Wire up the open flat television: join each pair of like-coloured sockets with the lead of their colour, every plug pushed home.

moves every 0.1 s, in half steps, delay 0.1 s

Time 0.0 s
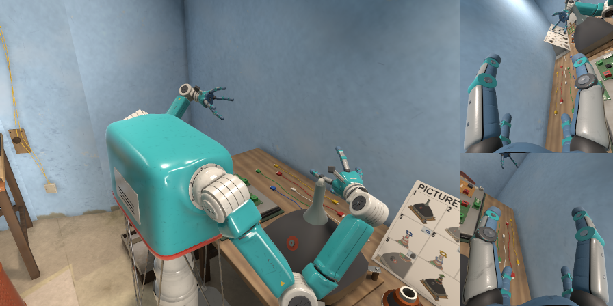C528 R582626457492507599600499508126t500427623i572500623m500572623r428500623e543674382 L492618595583508445445498417126t500573623i573500623m500427623r427500623e412659581

R498498499 L498498499
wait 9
R500492500 L498492499
R498482499e501480485 L498482499e495484502
R499470497e498462477 L498470499e490468502
R497460496e497452479 L499460497e489456499
R498452499e500448480 L499452497e490450502
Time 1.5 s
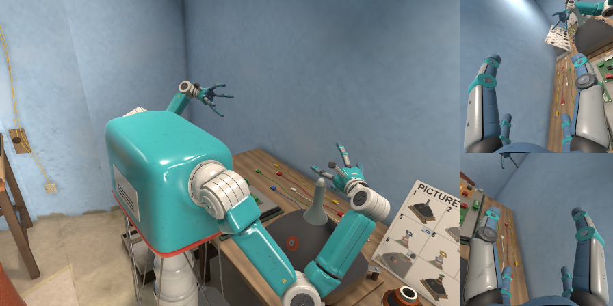C528 R582620457492507599600499508126t500427623i572500623m500572623r428500623e543666378 L492612595583508445445499417126t500573623i573500623m500427623r427500623e411653582

R500448500e504446482 L498446499e494448504
R501452498e501450487 L498450499e495452502
R498454499e501452489 L500454500e496454500
R498456499e500454491 L500458500e496456500
R498460499e497456492 L498460499e496460498
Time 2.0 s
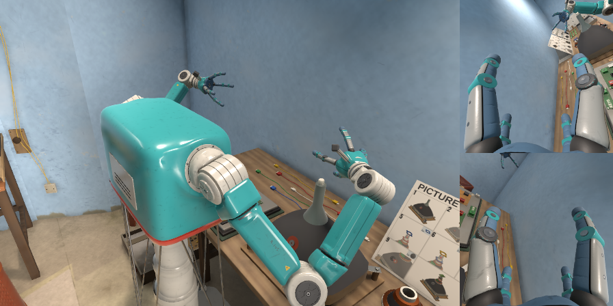C528 R582607457492507599600499509126t500427623i572500623m500572623r428500623e544652375 L492599595583508445444499417126t500573623i573500623m500427623r427500623e409639583

R498460499e496458494 L498462499e496460498
R498458499e496456494 L498460499e496458498
R500456500e499454493 L498456499e496456500
R501456498e500454491 L498454499e496456500
R501458498e499456493 L500458500e496458500
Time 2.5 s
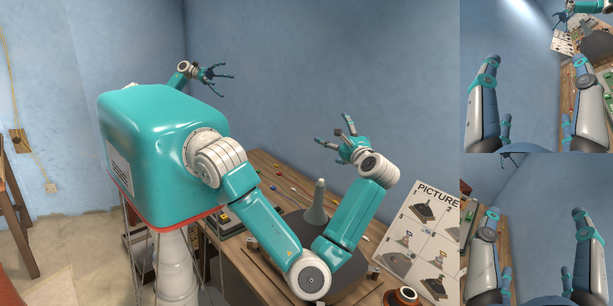C528 R582596457491507599600499509126t500427623i572500623m500572623r428500623e544639373 L491588595583508445445498417126t500573623i573500623m500427623r427500623e408627582

R498460499e497456492 L500458500e496458498
R498460499e497456492 L498460499e496458498
R498464499e495458491 L498464499e495460497
R500474500e493464492 L500474500e493468497
Re494480493 Le495484497
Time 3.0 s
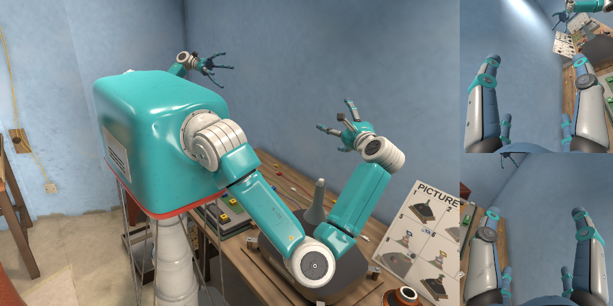C528 R582587457492507599600499509126t500427623i572500623m500572623r428500623e543628371 L492579595583508445444499417126t500573623i573500623m500427623r427500623e407616582

L498496499
R498496499
hold
hold
L491496500498494508500t500497500i497500500m500503500r503500500
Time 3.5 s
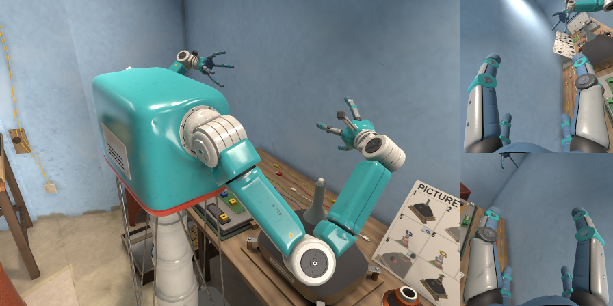C528 R582587457491507599600499509126t500427623i572500623m500572623r428500623e543627370 L492579595583508445444498417126t500573623i573500623m500427623r427500623e406616582

L484496501496486518500t500489500i489500500m500511500r511500500
L475500502493478530500t500488500i488500500m500512500r512500500
L469504501491472538500t500490500i489500500m500511500r511500500
L466504502492468540500t500493500i489500500m500511500r511500500
L467504500490468540500t500494500i489500500m500511500r511500500
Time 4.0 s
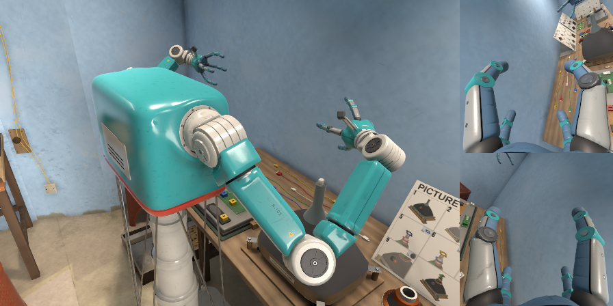C528 R582586457491507599600499509126t500427623i572500623m500572623r428500623e543627370 L485580596588530463467480408104t500559624i558500623m500442623r442500623e391608583

L467506500490466540500t500495500i489500500m500511500r511500500
L467508500491466538500t500495500i489500500m500511500r511500500
L468508498491466538500t500493500i489500500m500511500r511500500
L468508498491464538500t500492500i489500500m500511500r511500500
L467510495492464536500t500491500i488500500m500512500r512500500
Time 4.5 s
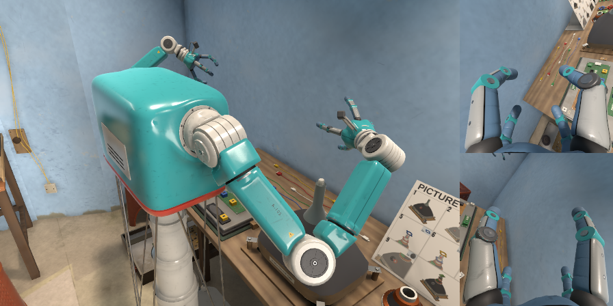C528 R582586457491507599600499509126t500427623i572500623m500572623r428500623e543627370 L476584597580559487509467406078t500549624i542500624m500458624r458500624e377592584

L465510495492462536500t500491500i488500500m500512500r512500500
L465510495492462536500t500491500i489500500m500511500r511500500
L466512493493462534500t500488500i494500500m500506500r506500500
L464514492494460532500t500487500i496500500m500504500r504500500
L462514491494458532500t500495498i491500497m500509497r509500497
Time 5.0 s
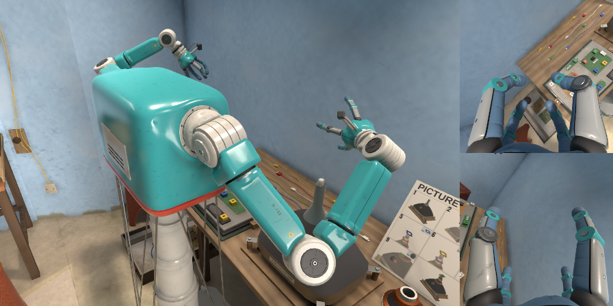C528 R582586457491507599600499509126t500427623i572500623m500572623r428500623e543627370 L466588596557582508552472420049t500533624i529500624m500471624r471500624e370574583

L462514491496458531500t500485494i476500490m500524490r524500490
L460514490496458531500t500497500i501500500m500499500r499500500
L459516488496458531500i507500502m500493502r493500502
L455516488497456530500t500504503
L453516487498456528500
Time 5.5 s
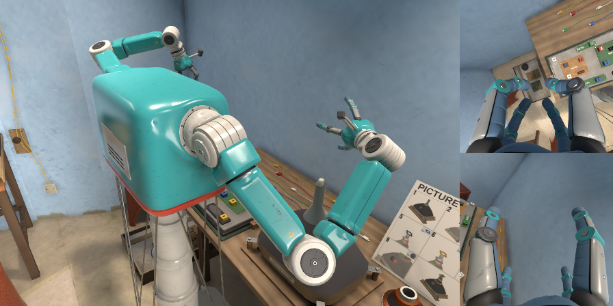C528 R582586457491507599600499509126t500427623i572500623m500572623r428500623e543627370 L454593593524594523586490449040t500527623i526500622m500474622r474500622e370557581

L451518486498456528500
L450518485498456528500
L450518485501454527500
L448518484501454527500
L445518485501454527500
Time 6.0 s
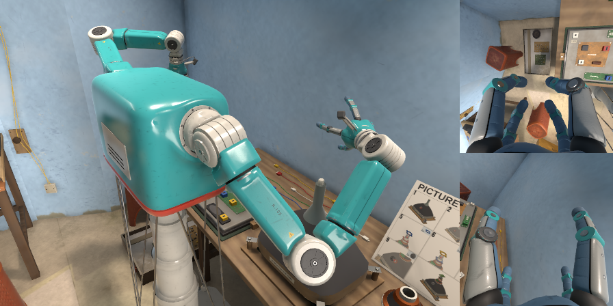C528 R582586457491507599600499509126t500427623i572500623m500572623r428500623e543627370 L439599589488596525598515490042t500528623i528500623m500472623r472500623e373543577

L445518485502454525500
L446518484502454525500
L444518483502454525500
L444516483503454526500
L444518483503456526500
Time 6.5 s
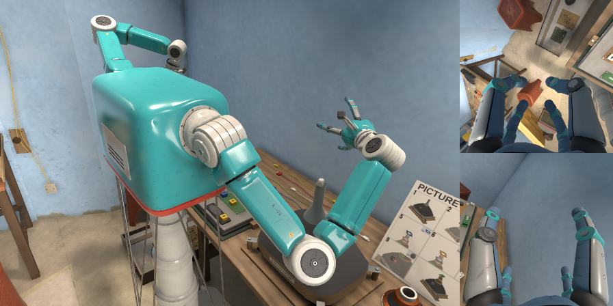C528 R582586457491507599600499509126t500427623i572500623m500572623r428500623e543627370 L424604585456589515587537532043t500528623i528500623m500472623r472500623e378535575

L444518483503456526500
L445518481505454527500
L445518481505454527500e512498503
L445516481506454525500e502506505
L445516481506456525500e512492499
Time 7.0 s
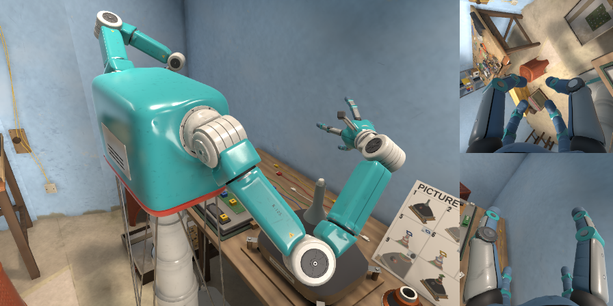C528 R582586457491507599600499509126t500427623i572500623m500572623r428500623e543627370 L408609579434574494553553566043t500528623i528500623m500472623r472500623e381533575

L445518481505456527500e524478496
R501498498 L449516481506456525500e520488500
L461512484504464520500
L470508488504476515500
L483502494503488508500
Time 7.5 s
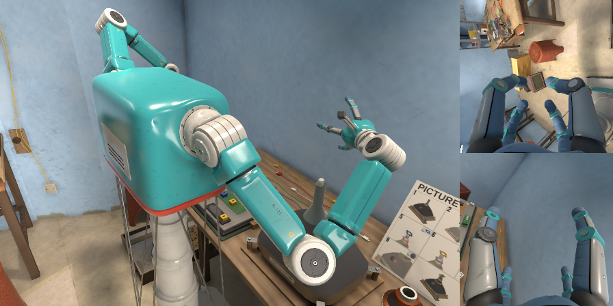C528 R582586457491507599600499509126t500427623i572500623m500572623r428500623e543627370 L396613574425560472515557581043t500528623i528500623m500472623r472500623e384531576

L495498497
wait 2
L500498500
hold
B500500497
B498500489
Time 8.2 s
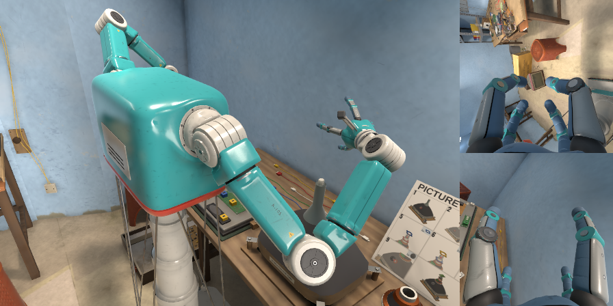C528 R582586457491507599600499509126t500427623i572500623m500572623r428500623e543627370 L395613574425560471513556582043t500528623i528500623m500472623r472500623e384531575

B496500475
R495496496 B494500463
L498498499 B492499452
R501498498 L504498502 B490498443
R501500498500502500500 B489497432
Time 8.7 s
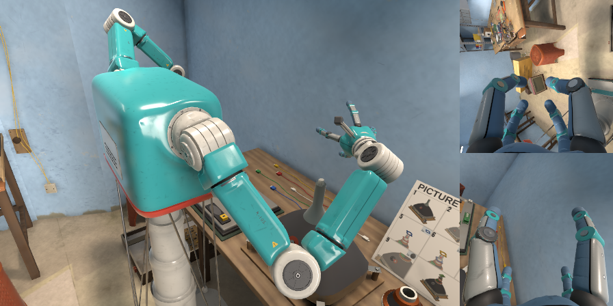C528 R578586441503507600600499497126t500427623i572500623m500572623r428500623e526627357 L406613578423560480523556580043t500528623i528500623m500472623r472500623e397531582

R499498497 B488496425
B488495418
B488494413
L503498499 B487493410
R498498499 B488491413
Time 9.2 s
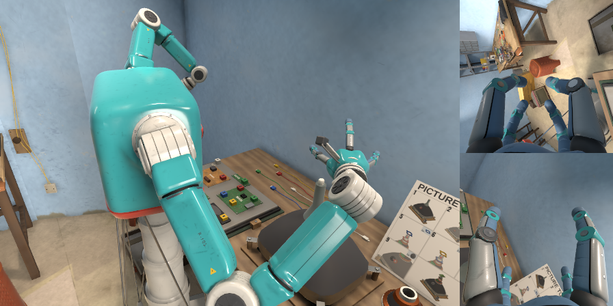C528 R565586407528507596596499472126t500427623i572500623m500572623r428500623e493627339 L431613583420560499541556572043t500528623i528500623m500472623r472500623e424531589

B489490415
B491488420
B493487428
L497498501 B495486439
R502498501 B497485454
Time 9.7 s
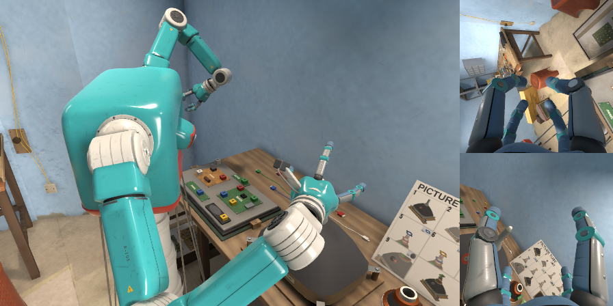C528 R545586381549507587587499451126t500427623i572500623m500572623r428500623e461627331 L455613582422560517557556560043t500528623i528500623m500472623r472500623e448531590

R504498502 B500484469
L500498500 B502483482
L500498500 B502483488
B502482482
L493498501500500500500 B501482469
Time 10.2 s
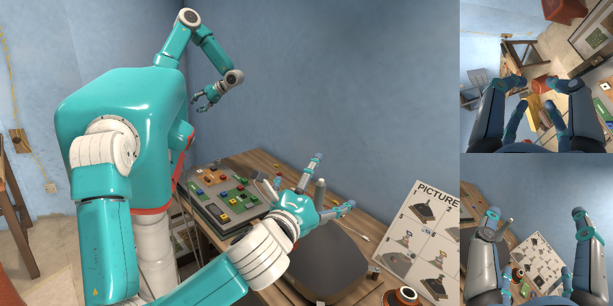C528 R539587372556507582583499444126t500427623i572500623m500572623r428500623e451627329 L465614580423560524561556555043t500528623i528500623m500472623r472500623e459531589

L498498499 B501481460
L503498499 B502480447
B502480439
R498498499 B502479437
L499498502 B502478433
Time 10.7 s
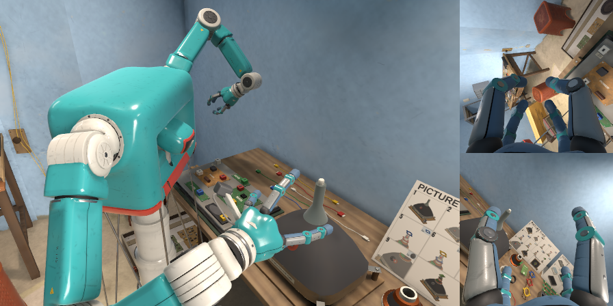C528 R521586355571507570570499429126t500427623i572500623m500572623r428500623e426627329 L489613573430560538571556542043t500528623i528500623m500472623r472500623e488531581

B502476431
B501475431
L500498500 B501473431
B500471434
B500469440
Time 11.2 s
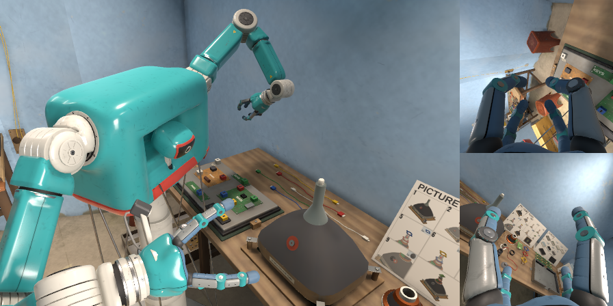C528 R492586335588507547547499412126t500427623i572500623m500572623r428500623e394627338 L523613554443560557580556521043t500528623i528500623m500472623r472500623e523531563

B500468443
B500466451
L498498499 B499465465
B498463476
L498498504 B498462482
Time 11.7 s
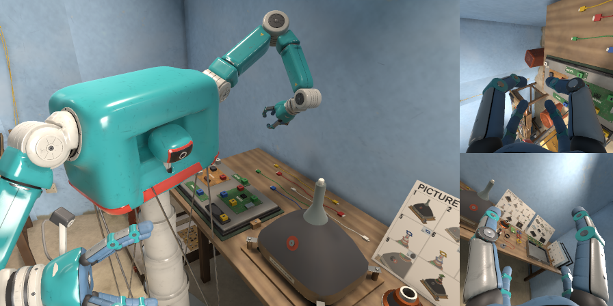C528 R470587326595507529529499404126t500427623i572500623m500572623r428500623e375627347 L543613534455560567582556505043t500528623i528500623m500472623r472500623e543531545

R499498502 B497462490
R501498498 L497498501
R502496501500498500500
hold
hold
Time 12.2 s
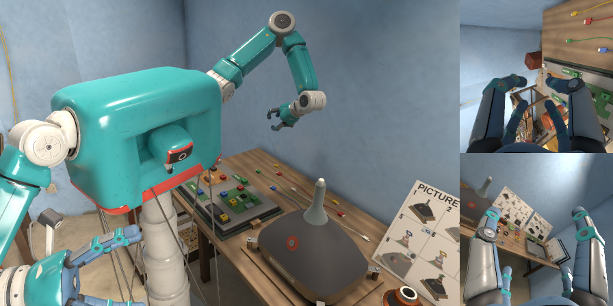C528 R468586326596507528528499404126t500427623i572500623m500572623r428500623e374627348 L545613532457560568583556503043t500528623i528500623m500472623r472500623e545531543

hold
L499508506493496497500t500501499i501500500m500499500r499500500 B500500500
L499522517485492495500t500501499
R502498501 L503546526475488493500t500501500
R488498501500502500500 L508568530466484488500
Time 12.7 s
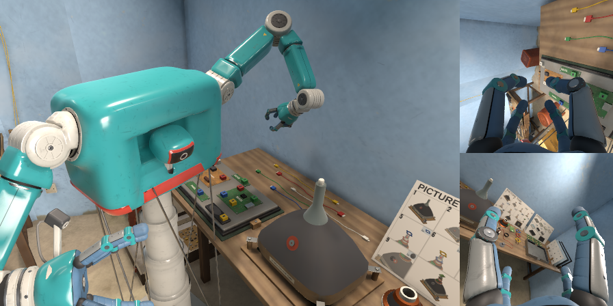C528 R471587325595508529529499404126t500427623i572500623m500572623r428500623e376627347 L545618535455566560584555503044t500529623i528500623m500471623r472500623e542530547

L506586534462480487500
R496496503 L510600536463480489500
R507498499 L513610528470482493500
R505498498500498500500 L516612518482484496500
R502498501 L515612509493488501500
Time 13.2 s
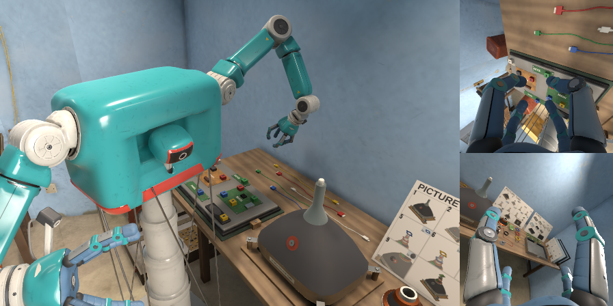C528 R468586325596507527527499404126t500427623i572500623m500572623r428500623e374627348 L549645542454584529588548502045t500529623i529500623m500471623r471500623e544543555

L517610501503492504500
L517614492514496507500
L518612484525502512500
L512606484537508515500
R500498500 L506592487542512515500
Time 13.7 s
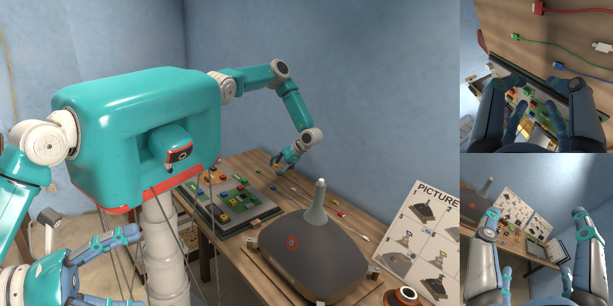C528 R467586326596507528528499404126t500427623i572500623m500572623r428500623e374627348 L553676541446576537584554512045t500529623i529500623m500471623r471500623e547590558

L499564493536512512500
L496536500527508508500
L496514503514504504500
L497502501504502500500
hold
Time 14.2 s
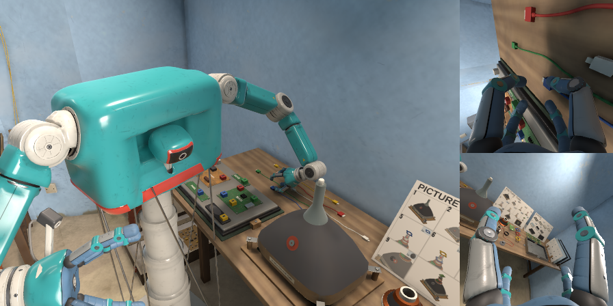C528 R468586326596507528528499404126t500427623i572500623m500572623r428500623e375627348 L553689541443559557580557520045t500529623i529500623m500471623r471500623e549606548

hold
hold
hold
L499496502
hold
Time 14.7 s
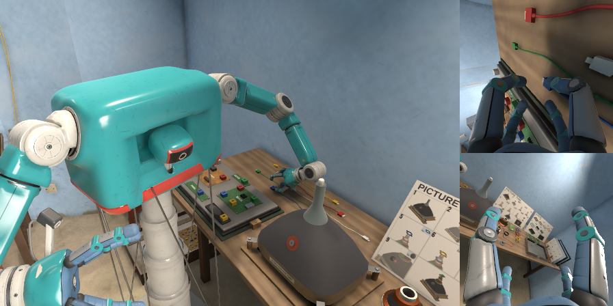C528 R468586326596507528528499404126t500427623i572500623m500572623r428500623e375627348 L553689541444559558580557520045t500529623i529500623m500471623r471500623e549605548

hold
hold
L490504502501502503500
L482510505503506504500
L482516511505506504500
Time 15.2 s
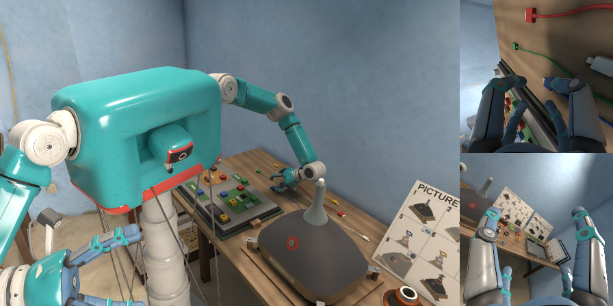C528 R468586326596507528528499404126t500427623i572500623m500572623r428500623e375627348 L552689541444558559580557519045t500529623i529500623m500471623r471500623e549607548

L482520514503504504500
L488520512501504503500
L492518507
hold
hold
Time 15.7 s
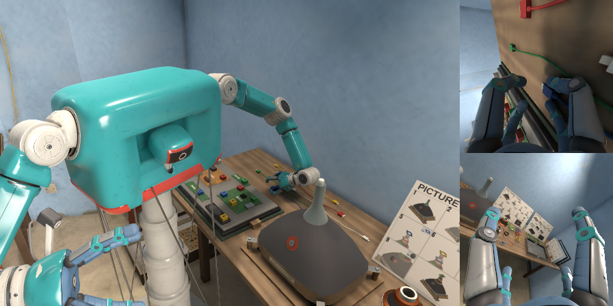C528 R467586325596507528528499404126t500427623i572500623m500572623r428500623e375627348 L548694544445556562579559517043t500527623i529500623m500471623r472500623e548610547

L499502502
Lr498500501
Lt500498501i496500500m500504500r502500501
L500504500t500490500i489500500m500511500r510500500
L502504501t500489500i489500500m500511500r511500500
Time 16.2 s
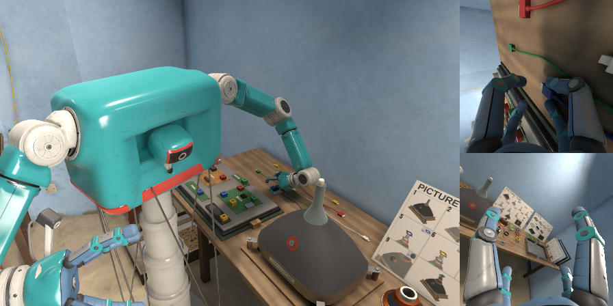C528 R467586325596507528528499404126t500427623i572500623m500572623r428500623e374627348 L548694544445556562579559517040t500526623i527500623m500473623r474500623e547610547

L502504501t500489500i488500500m500512500r511500500
L500504500t500495497i492500496m500508496r509500496
L500504500t500482488i476500484m500524484r527500482
L499506502t500471477i466500468m500534468r539500465
Lt500468475i469500470m500531470r539500463
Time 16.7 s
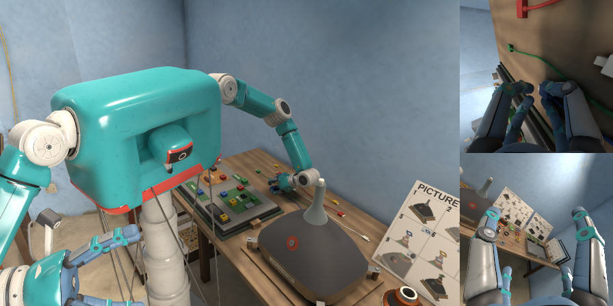C528 R467586325596507528528499404126t500427623i572500623m500572623r428500623e375627348 L549695543444556562579559517012t500519622i507500616m500494616r482500622e547611546

Lt500469476i476500478m500523479
Lt500471477
Lt500471478
hold
hold
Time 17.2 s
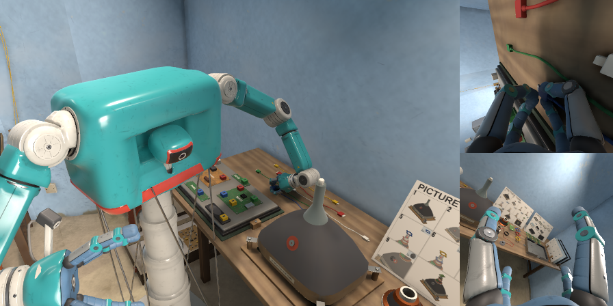C528 R467587325596507528528499404126t500427623i572500623m500572623r428500623e374627348 L549695543444556561579560517009t500518621i505500614m500496614r482500622e547611546

L497480505501498498500
L491458515498496499500
L473458549489494506500t500473481i478500482m500521482r538500467
L453472586482490511500t500478486i484500488m500515489r532500475
R499496502 L443484603480486510500t500484491i491500495m500508495r526500483
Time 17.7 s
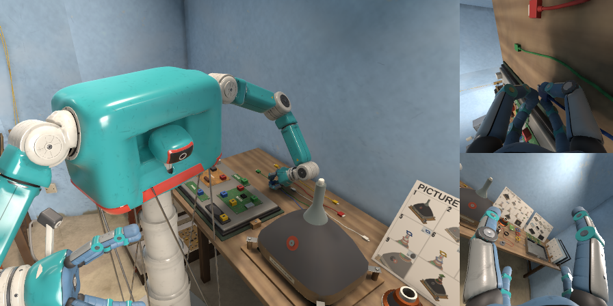C528 R468587325596507528528499404126t500427623i572500623m500572623r428500623e375627348 L544689551441558556577562516009t500517621i505500615m500496614r482500622e545600557

L438492604478484510500t500488494i496500498m500503499r520500488
L434494599476486504500
L429496595476486500500
L422496591476484495500
L419496584474482490500
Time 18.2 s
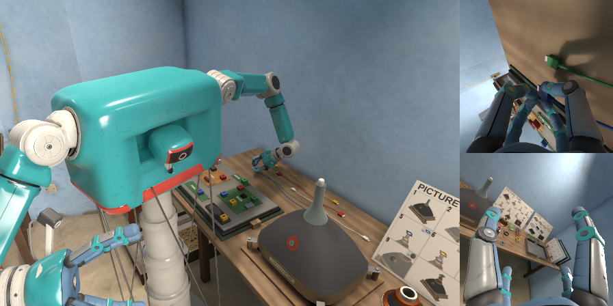C528 R468586326596507528528499404126t500427623i572500623m500572623r428500623e375627348 L526687578432565534571569511011t500518622i507500616m500494616r481500622e535584570

L417486550469480481500
L421478507469480472500
L435470459474480466500t500485492i492500494m500507495r523500486
L451470422479482464500e519426483
L467476416486486469500e524450478
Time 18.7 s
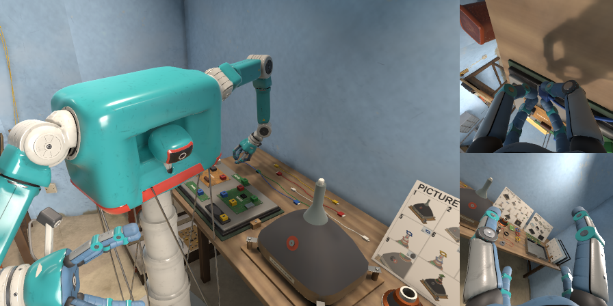C528 R467586326596507528528499404126t500427623i572500623m500572623r428500623e375627348 L506683579447584503584553508011t500518622i507500616m500494616r481500622e532564572

L478484428490490475500t500486493i493500496m500505497r522500487e517474483
L480490433490492478500t500487494i495500497m500504498r520501488e518490484
L484492444489494482500e524496482
L490492460489494486500e525502481
L491494472492496489500e517506488
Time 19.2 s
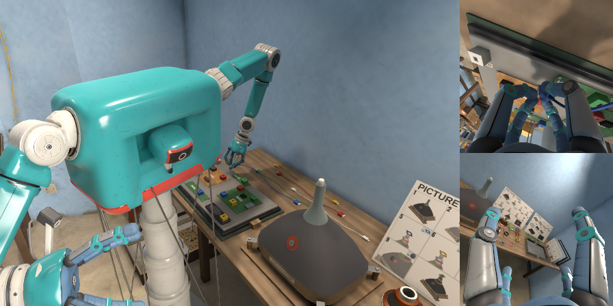C528 R467586326596507528528499404126t500427623i572500623m500572623r428500623e375627348 L501680561466594490593535511012t500519622i507500616m500494616r482500622e538560567

L488494470491496491500
L490494473493498490500
L491494476495498491500
L491494476494498493500
L491494476493498492500
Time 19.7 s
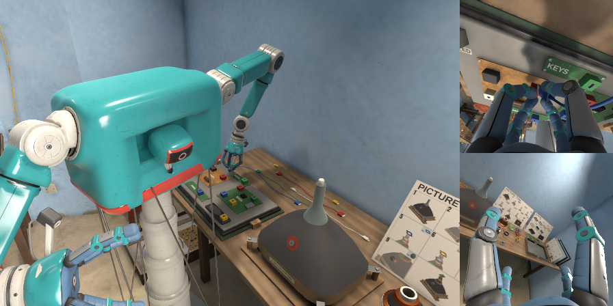C528 R468586326596507528528499404126t500427623i572500623m500572623r428500623e375627348 L499679553475595483596527512012t500519622i507500616m500494616r482500622e539561567

L487494463489498486500
L478492430477502474500
L469492406470506464500
L465494404470512460500t500486493r520501489
L467498414475518459500t500485492i493500495m500506496r521501487e454576532
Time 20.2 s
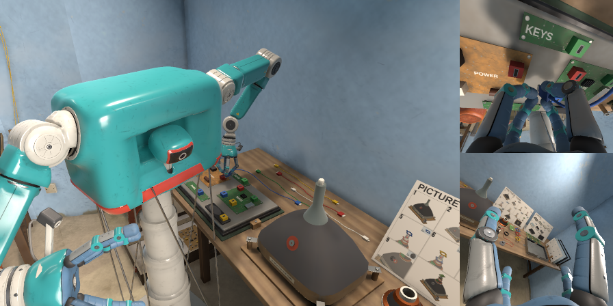C528 R468586326596507528528499404126t500427623i572500623m500572623r428500623e375627348 L494677535496594465600506506012t500519622i507500616m500494616r482500622e535572571

L474504433480520458500t500481489i488500492m500511493r526501483e450578527
L480506453486518458500t500480489i487500491m500512492r527501482e449572520
L486506474492514465500t500486493i495500497m500504498r520501489e458554514
L493506488498510477500t500487493i495500497r520501489
L496502494r520502489
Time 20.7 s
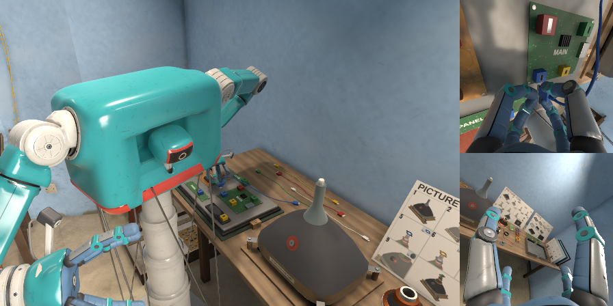C528 R467586326596507528528499404126t500427623i572500623m500572623r428500623e375627348 L488679521521585451595471491011t500518622i507500616m500495616r481500622e523588576

Lm500504497r520502488
L499498502500500500500r520502488
Lr520502488
Lr520502488
L502498501r520502489
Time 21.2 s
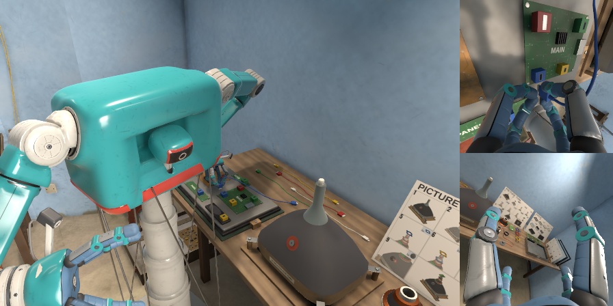C528 R468586326596507528528499404126t500427623i572500623m500572623r428500623e375627348 L488679520523584451594468490011t500519622i507500616m500494616r481500622e523589577

L504500500498502499500r520502489
L509502500r520502489
L511504501499500497500r520502488
L511504501499500497500r520502488
L509502500497502496500r520502489
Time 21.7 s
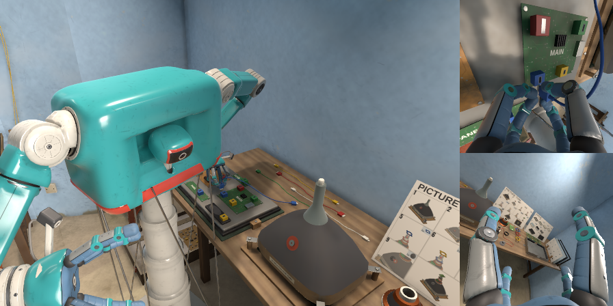C528 R468586326596507528528499404126t500427623i572500623m500572623r428500623e375627348 L490680520524584450594467490011t500519622i507500616m500494616r481500622e524588576

L508502502r520502489
L508502502r520502489
L509502500498500499500r520502489
L504502497r520502489
L499502497r520502489
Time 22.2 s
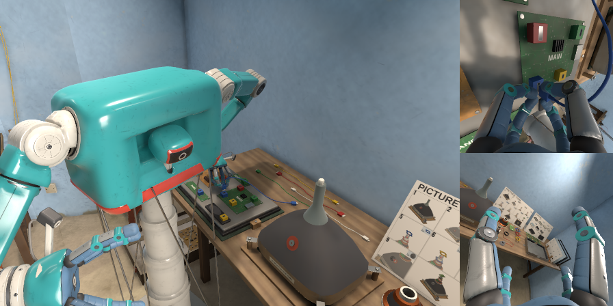C528 R468586326596507528528499404126t500427623i572500623m500572623r428500623e375627348 L492681520525582449593466489011t500519622i507500616m500494616r481500622e524589576

L497502496r520502489
L500502496r520502489
L500502496r520502489
L498502495r520502489
L498502495r520502489
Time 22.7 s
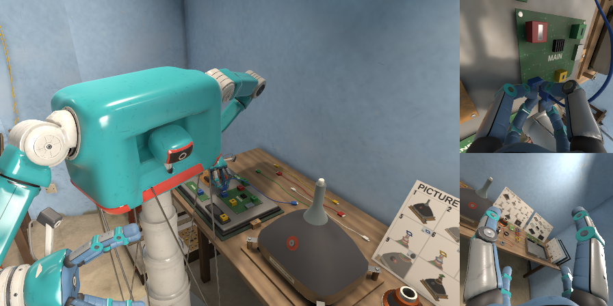C528 R468586326596507528528499404126t500427623i572500623m500572623r428500623e375627348 L492682519524582449593466489011t500519622i507500616m500494616r481500622e524590576

L499502497r520502489
L499502497r520502489
L500502496r520502489
L500504496t500485492i493500495m500506496r522502487
L500498500t500481489i488500491m500511492r527502483 B500500500
